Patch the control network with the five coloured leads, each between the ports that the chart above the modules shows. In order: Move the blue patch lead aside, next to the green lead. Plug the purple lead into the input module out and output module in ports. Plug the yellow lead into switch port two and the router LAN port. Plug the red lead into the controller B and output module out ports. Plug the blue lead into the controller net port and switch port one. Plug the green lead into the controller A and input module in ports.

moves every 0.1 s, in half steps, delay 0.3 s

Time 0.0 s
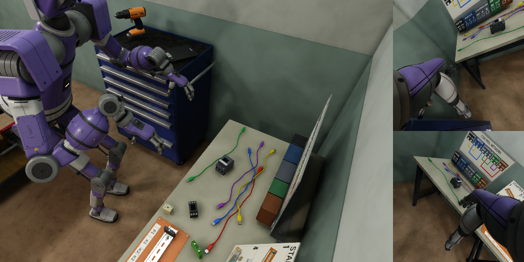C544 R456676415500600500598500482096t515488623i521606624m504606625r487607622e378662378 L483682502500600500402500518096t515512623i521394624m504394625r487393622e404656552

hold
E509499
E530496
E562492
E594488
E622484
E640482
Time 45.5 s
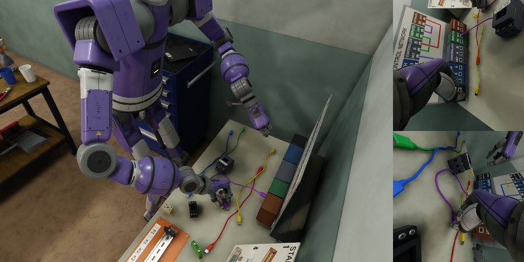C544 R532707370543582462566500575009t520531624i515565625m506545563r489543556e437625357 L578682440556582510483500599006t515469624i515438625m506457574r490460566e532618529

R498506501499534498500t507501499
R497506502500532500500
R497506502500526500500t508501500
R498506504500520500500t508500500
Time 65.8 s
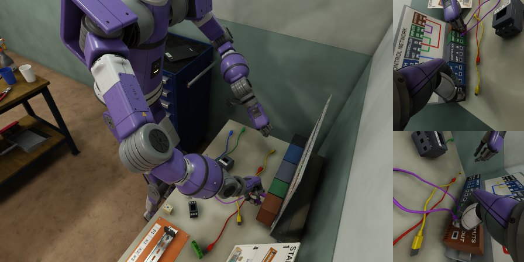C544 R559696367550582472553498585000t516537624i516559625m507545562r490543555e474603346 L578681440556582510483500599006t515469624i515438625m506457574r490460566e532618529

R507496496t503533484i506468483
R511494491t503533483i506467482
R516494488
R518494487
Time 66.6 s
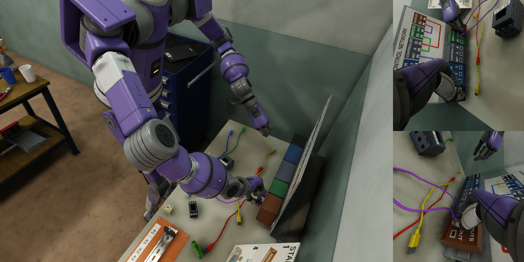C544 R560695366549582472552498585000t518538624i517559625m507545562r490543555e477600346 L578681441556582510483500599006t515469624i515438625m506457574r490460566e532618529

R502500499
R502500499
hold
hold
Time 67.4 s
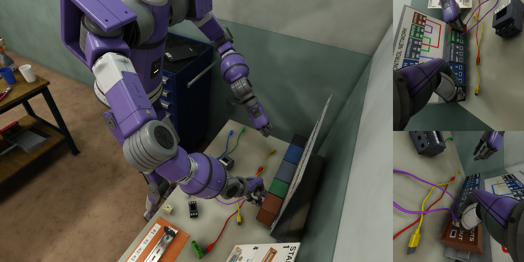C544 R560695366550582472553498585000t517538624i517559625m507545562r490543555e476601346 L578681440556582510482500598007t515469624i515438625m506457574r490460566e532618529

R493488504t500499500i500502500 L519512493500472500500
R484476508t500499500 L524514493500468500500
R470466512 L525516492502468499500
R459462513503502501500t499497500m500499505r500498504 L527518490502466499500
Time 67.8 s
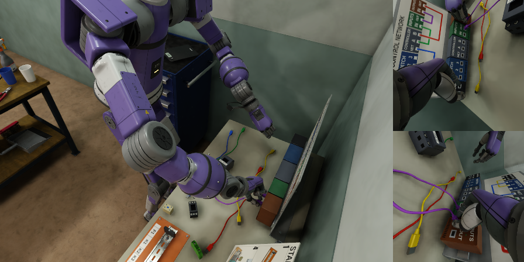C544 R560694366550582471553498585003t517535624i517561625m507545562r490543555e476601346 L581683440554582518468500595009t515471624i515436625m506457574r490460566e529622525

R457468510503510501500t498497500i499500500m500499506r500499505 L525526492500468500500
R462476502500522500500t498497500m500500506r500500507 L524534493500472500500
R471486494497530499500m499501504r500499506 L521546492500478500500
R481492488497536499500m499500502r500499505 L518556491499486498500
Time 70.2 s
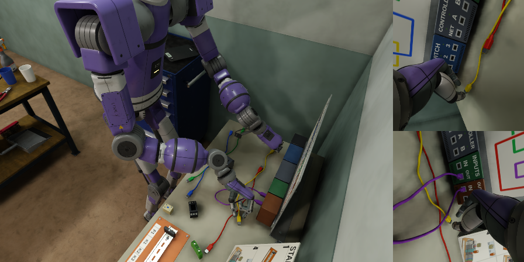C544 R543701356493582443599500488007t515531624i516562625m506544574r490541566e450639385 L591702437543582538434500575009t515471624i515436625m506457574r490460566e523635500

Rt500498500i500502500
R501506502 L499506498
R501514506500502500500 L498514497
R501518509i499501500 L497518495
R500518504 L498518497
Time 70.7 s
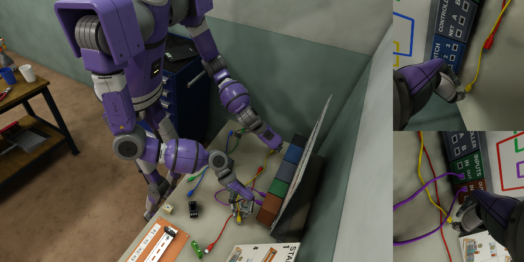C544 R543702356493582443599500488008t515531624i516563625m506544574r490541566e451639385 L591702437543582538434500575009t515471624i515436625m506457574r490460566e523635500

R499516503 L499518498
R500514500 L500516500
R500510500 L500510500
hold
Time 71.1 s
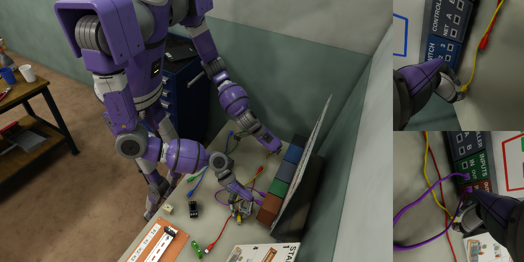C544 R543705357492582443599500487009t515530624i515564625m506544574r490541566e452640387 L591705436543582538434500575009t515471624i515436625m506457574r490460566e522636497

R500502500
hold
hold
Re502496485
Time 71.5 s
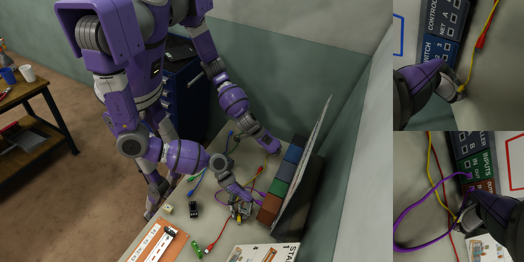C544 R543707357493582443599500487009t515530624i515564625m506544574r490541566e453640387 L591707436543582538434500575009t515471624i515436625m506457574r490460566e522636496

Re504490469
Re507488463
Re509486461
R500500500t500503500i501496500e508488467 Lt500496500i500503500
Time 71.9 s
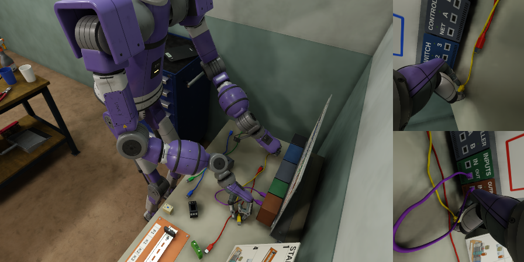C544 R543707358492582443599500487009t515530624i515564625m506544574r490541566e453639386 L591707436543582538434500575009t515471624i515436625m506457574r490460566e522636496

Rt500504500i501495500e506492482 Lt500495500i500504500
Rt500504500 Li500504500
Rt500504500i500495500 Lt500496500i500504500
Rt500504500i500495500 Lt500496500i500504500
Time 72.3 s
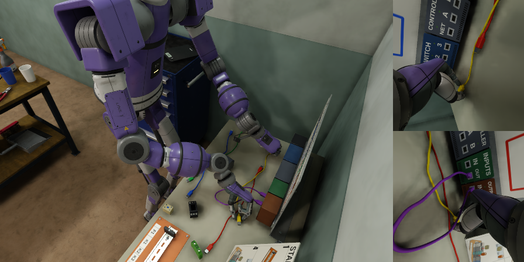C544 R543707357492582443599500487007t515531624i516562625m506544574r490541566e455636379 L591707436543582538434500575007t515469624i516437625m506457574r490460566e522636496

Rt500502499i500496499 Lt500499500i500501500
Rt501508497i502492496m500500498r500500498 Lt501494498i501506498m500500499r500500499
Rt501513495i502487494m500500497r500500497 Lt501489496i502511496m500500497r500500497
Rt501514495i502488495m500500497 Lt501487495i502514495
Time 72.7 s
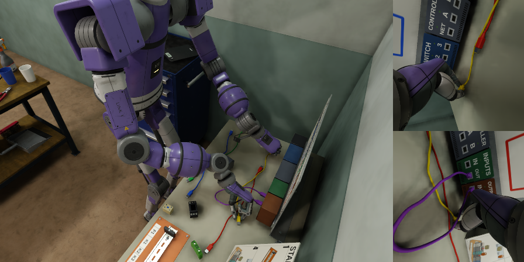C544 R543707357492582443599500487003t515534625i516559626m506544574r490541566e455636378 L591707436543582538434500575002t515466625i516440626m506457574r490460566e522636496

Rt501513496m500500497r500500497 Li502513495m500500497r500500497
Ri502488496m500500497r500500497 Lt501487496i502514495m500500497r500500497
Rm500500497 Lm500500497
R500498500m500500497r500500497 Lm500500497r500500497
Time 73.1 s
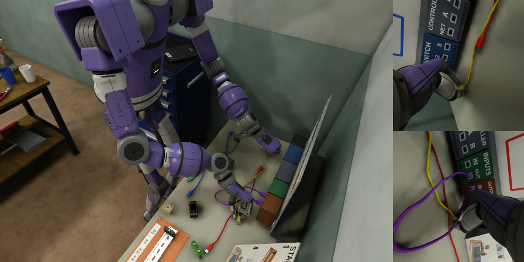C544 R543707357492582443599500487001t515535624i516558625m506544571r490541563e455636378 L591707436543582538434500575001t515465624i516442625m506457572r490460564e522636496

R500492500 L500492500
R497482499m500500497r500501497 L498480501m500500497r500499497e508496514
R496464498 L497466499
R487450498500502500500m500500497 L493452497t502486495m500500497r500499498
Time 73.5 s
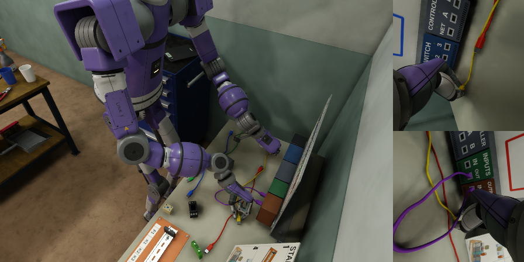C544 R543707357492582443599500487001t515535624i516558625m507544567r490541559e455636378 L591707436543582538434500575001t515465624i516442625m506456568r490459560e522636496

R466440502500504500500r500501499 L487440494500502500500
R445438513498504501500 L480438494500506500500m500499498r500499499
R433446536498506501500m500501499r499501499e439500493 L482448497500506500500
R427458557500508500500e441504508 L488462503500506500500
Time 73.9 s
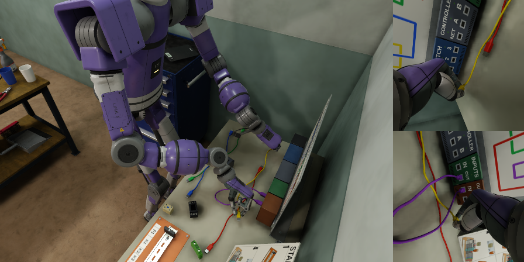C544 R541698357492582443599500486001t515535624i516558625m507544564r490542557e452636375 L590699436543582538434500575001t515465624i516442625m506456565r490458557e523635500

R426464567500510500500e443506521 L490468506500506500500
R427464568498510501500e448506527 L490468506500508500500
R426466574 L491468508500510500500
R431470578 L495474510500510500500
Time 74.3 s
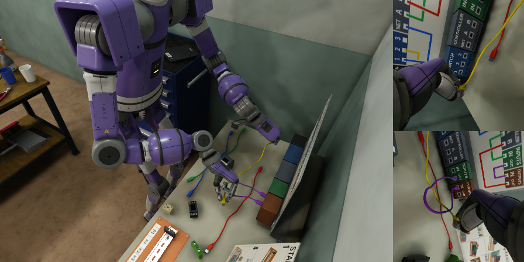C544 R527687366490582444598500482002t515535624i516558625m507545563r489543556e438636374 L586688435545582536437500578001t515465624i516442625m506455564r490457556e524634506

R435474582500500500500 L498476515500512500500
R449478585500494500500 L500478519500518500500
R475478586500484500500e489506528 L502478522500524500500
R512478573498476501500e517508516 L503480524500528500500
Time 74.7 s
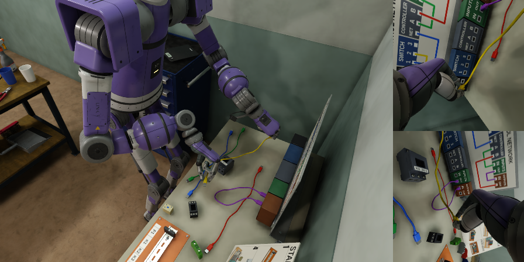C544 R511680382488582444598500479002t515535624i516558625m507545563r489543556e427637380 L585682437547582532443500582001t515465624i516442625m506455564r490457556e525631511

R558482544499470503500 L502484522501530502500
R592488516501466502500 L503488520501530502500
R606490505502464499500 L503490517500530500500
R604490502502466499500 L503490517498530501500
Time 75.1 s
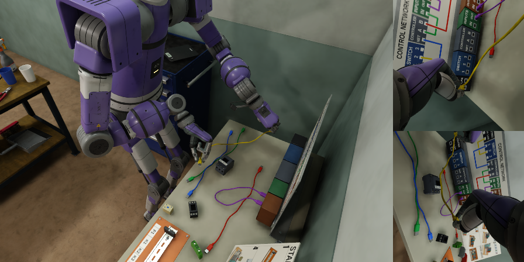C544 R509675399496582442600500492002t515535624i516558625m507545563r489543556e424638386 L585677442553582523460500592001t515465624i516442625m506455564r490457556e528625522

R604492504500466500500 L503492517498532501500
R601496508500464500500e578488471 L505496516500532500500
R597502516502462499500 L508504516500532500500
R586510522503462498500 L509508515498532501500
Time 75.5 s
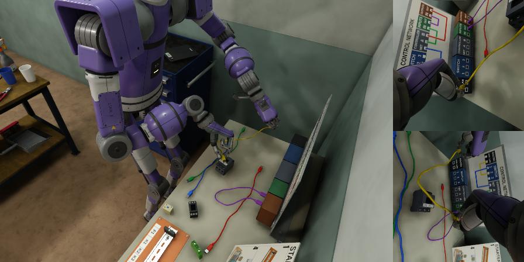C544 R529673400508582443599500515002t515535624i516558625m507545563r489543556e439639383 L586675445556582512479500598001t515465624i516442625m506455564r490457556e533615531

R575518531503464498500 L512516516498532501500
R567522536502464499500 L516520514498532501500
R554524535502468499500 L516520511499528503500
R546526533503472498500 L512520509499524503500
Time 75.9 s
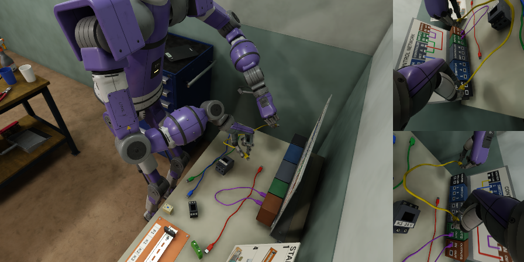C544 R550674404523582447591500541002t515535624i516558625m507545563r489543556e455636378 L587676447557582498503500600001t515465624i516442625m506455564r490457556e539605536

R537524534504474500500e539484495 L510522505498522501500
R532522529502476499500e543480490 L510520508498520501500
R530520526502480499500 L513516510500516500500
R529520524502480499500 L512518512500516500500
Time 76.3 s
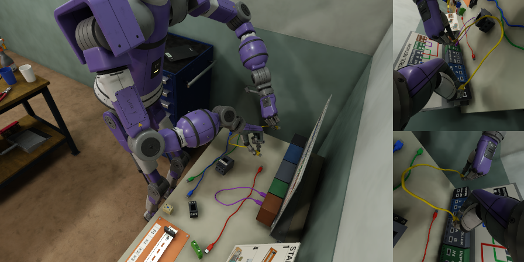C544 R564679413537582456578499563002t515535624i516558625m507545563r489543556e465634378 L590681449555582484526502596001t515465624i516442625m506455564r490457556e548595533

R538524531502476499500 L513522510500522500500
R546532537502470499500 L516526511501526502500
R551534525502474499500 L513522510501522502500
R548534506501484502500 L507516507501516502500e506508480
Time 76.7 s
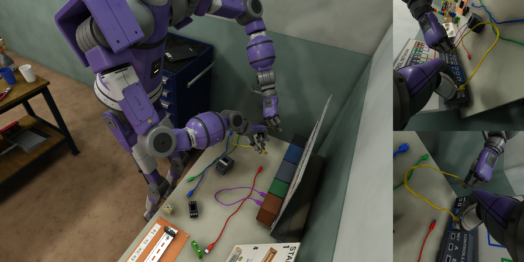C544 R570683418543582462568498573002t515535624i516558625m507545563r489543556e473630378 L593684451553582477537502593001t515465624i516442625m506455564r490457556e557586525

R541532494501492502500
R536526485
R526520484 L500500500
R518512487
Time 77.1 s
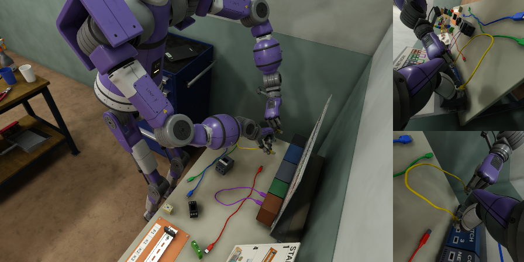C544 R582692423549582471553498585002t515535624i516558625m507545563r489543556e486624382 L596688453548582468552503585001t515465624i516442625m506455564r490457556e561586517

R510506494
hold
R500500500 L500500500500502500500
Lt503487496m500500499r500499499
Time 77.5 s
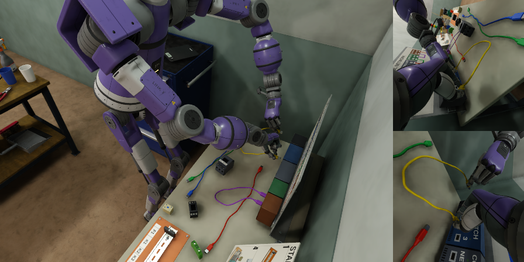C544 R587695420549582471553498585002t515535624i516558625m507545563r489543556e493619386 L596688453548582468552503585001t515465624i516442625m506455564r490457556e561586517

hold
hold
R502502499
R507502496499498498500
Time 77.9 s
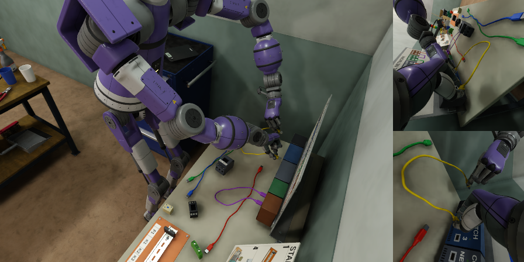C544 R588695420549582471553498585002t515535624i516558625m507545563r489543556e494619386 L596688453547582468553502585001t515465624i516442625m506455563r490457556e562586516

R509500495
R509498495
R505500497
R505500497
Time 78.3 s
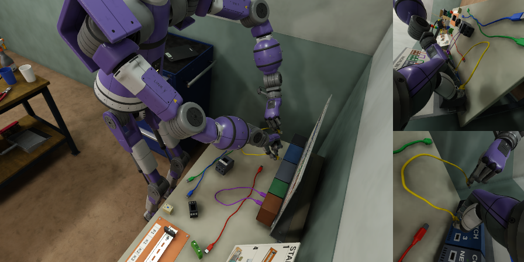C544 R588696420550582471553498585002t515535624i516558625m507545563r489543556e495618387 L596688453547582468553502585001t516465624i516442625m507455563r490457555e562586516

R505500497
R505500497
hold
R502500496
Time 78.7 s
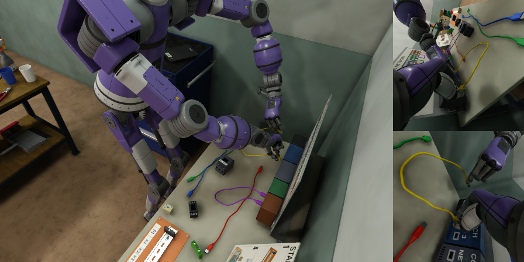C544 R590696419550582472552498585002t515535624i516558625m507545563r489543556e496617387 L596688453547582468553502585001t516465624i516442625m507455563r490457555e562586516

hold
hold
hold
R504500495
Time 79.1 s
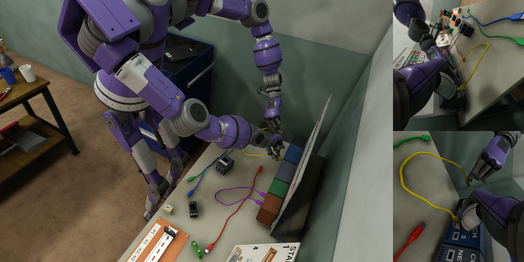C544 R590696419550582472552498585002t516535624i516558625m507545563r489543556e497616388 L596688453547582468553503585001t516465624i516442625m507455563r490457555e561586516

Rt501519493i503481492
R506500494t502522491i504477490
Rt502523491
hold
hold
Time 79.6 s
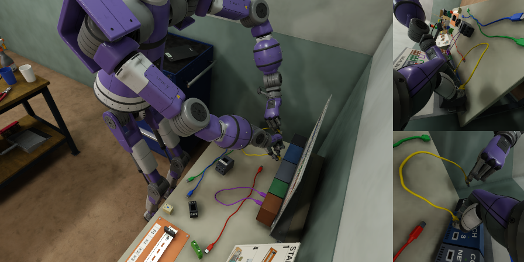C544 R590695419550582472552498585002t516535624i516558625m507545563r489543556e498616388 L596688453547582468553502585001t516465624i516442625m507455563r490457555e562586516

hold
R496502500t500522491i502479490 Lt501487496
R489502505t500519493i502481492
R487502506t500517494i501483493
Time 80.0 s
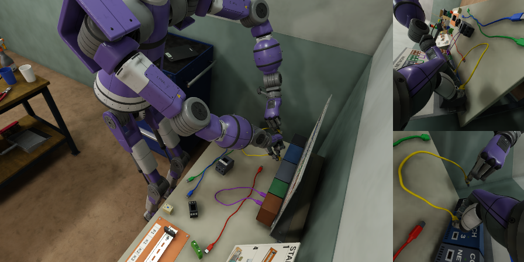C544 R591695419550582472552497585001t517535624i518557625m507545563r489543556e498615388 L596688453547582468553502585001t516465624i516442625m507455563r490457555e562586516

R490500506t503515495i499484493
hold
Rt506514495i501485494
Rt505514495i502486495
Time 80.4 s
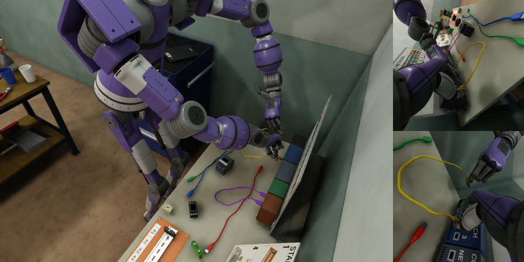C544 R589696419550582471552498585000t513536623i520557625m507545563r489543556e495618387 L596688452547582468553503585001t515465624i516442625m507455563r490457555e562586516

Ri502487495
Rt502514496
hold
hold
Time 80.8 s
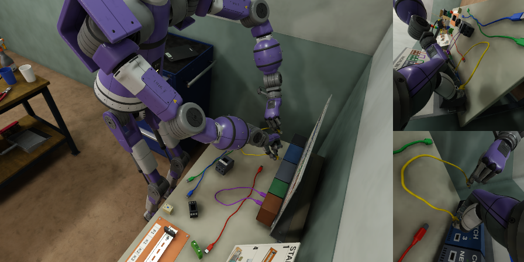C544 R588696420550582472552498585002t516534624i517557625m507545563r489543556e495618386 L596688453547582468553503585001t515465624i516442625m507455563r490457555e562586516

R500500500502500499500i502487495
hold
R501500497
R507500496
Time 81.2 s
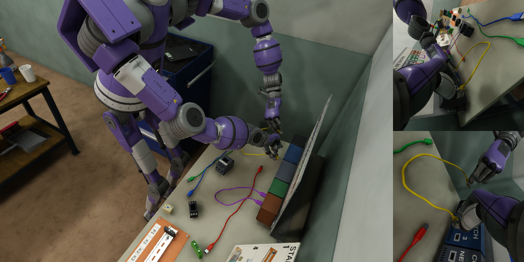C544 R588696420550582472552498585002t516535624i516557625m507545563r489543556e495618386 L596688453547582468553503585001t515465624i516442625m507455563r490457555e561586516

R509500495
R505500497
R503500498
R505498497
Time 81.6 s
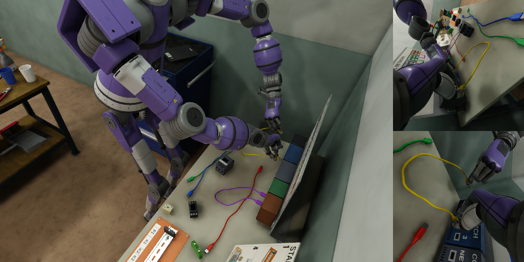C544 R589696420551582472552497585002t516535624i516557625m507545563r489543556e495618386 L596688453547582468553502585001t515465624i516442625m507455563r490457555e561586516

hold
R503500498500502500500
Rt499513495
hold
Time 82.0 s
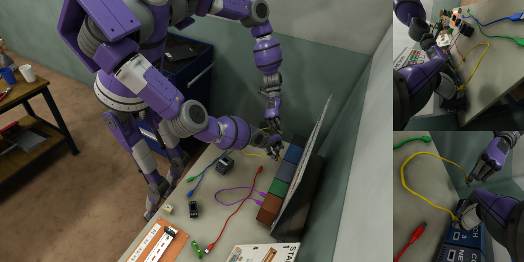C544 R590696419550582472552497585002t517535624i516558625m507545563r489543556e497617387 L596688453547582468553502585001t515465624i516442625m507455563r490457555e562586516

hold
hold
hold
R502500496t500519493i503481492
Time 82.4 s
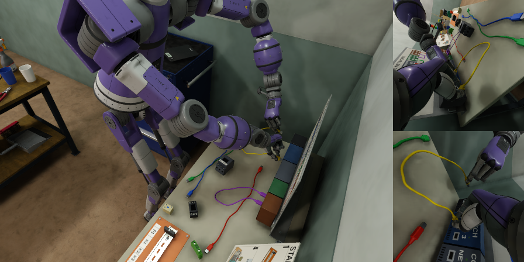C544 R590696419550582472553497585002t517535624i516558625m507545563r489543556e496617387 L596688453547582468553503585001t515465624i516442625m507455563r490457555e562586516

R504500495t500523491i504477490
R506500494t500524491
hold
Ri504477489
hold
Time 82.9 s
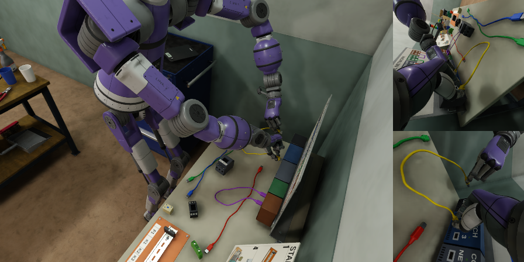C544 R590696419550582472553497585001t517535624i516557625m507545563r489543556e497617388 L596688453547582468553502585001t515465624i516442625m507455563r490457555e562586516

hold
hold
R502500496
R501500497t500522491i502478490
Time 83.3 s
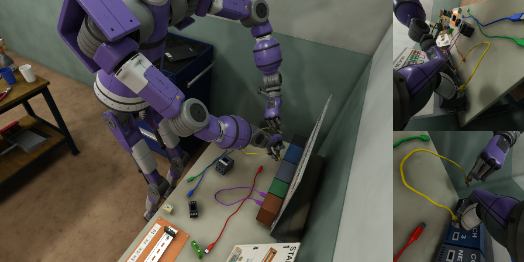C544 R590696419550582472553497585001t518536624i518557625m507545563r489543556e497616388 L596688453547582468553502585001t515465624i516442625m507455563r490457555e561586516

R494502501t500519493i501481492
R489502505t500517494i502482493
R487502506t501516494i503483493
R488500507t502515495i501484494
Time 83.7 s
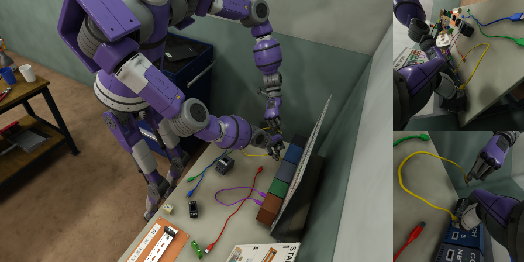C544 R590695419550582472553497585001t517535624i518557625m507545563r489543556e497616388 L596688453547582468553502585001t515465624i516442625m507455563r490457555e561586516

Rt503514495i503485494
hold
Rt502513495
Ri502486495
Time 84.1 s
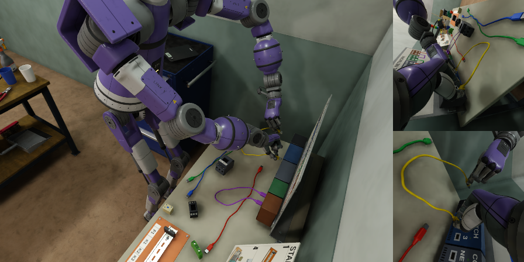C544 R588696420550582472553497585001t514535624i516558625m507545563r489543556e494619386 L596688452547582468553503585001t515465624i516442625m507455563r490457555e562586516

Rt502513496i501487495
R500500500503500498500
R501500497505500497500
R503500493t503514496
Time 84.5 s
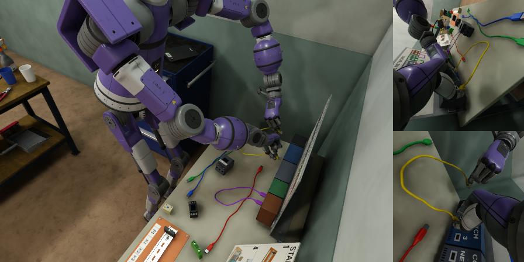C544 R588696420550582472553497585002t514535624i517557625m507545563r489543556e494619386 L596688453547582468553503585001t515465624i516442625m507455563r490457555e562586516

R507500496
R508500498
R507498496
R505498497
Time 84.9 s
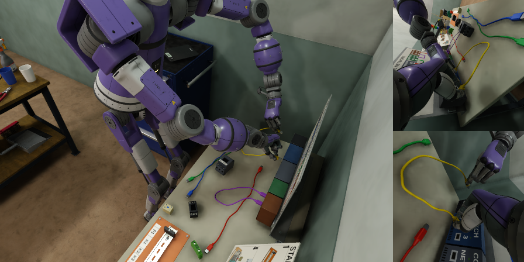C544 R588696420551582474553494585002t515535624i516557625m507545563r489543556e494619386 L596688453547582468553502585001t515465624i516442625m507455563r490457555e562586516

R505500497
hold
hold
hold
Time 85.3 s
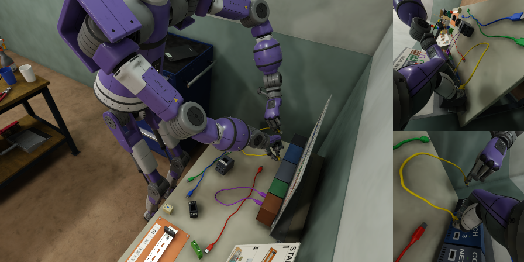C544 R589696419551582474553494585002t516535624i516557625m507545563r489543556e495617386 L596688453547582468553502585001t515465624i516442625m507455563r490457555e562586516

Rt499513495
Rt500520492i503481492
R504500495t500524490i504477490
Rt501524490
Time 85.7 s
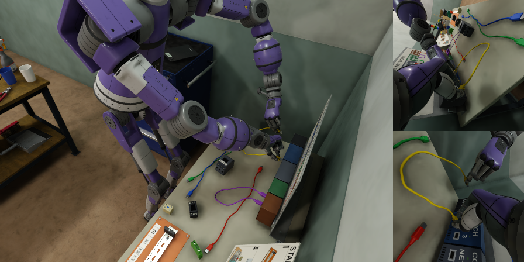C544 R590696419551582474553494585002t517535624i516557625m507545563r489543556e496617387 L596688453547582468553503585001t515465624i516442625m507455563r490457555e561586516

R507498496i505476489
hold
hold
R503500493500500500500
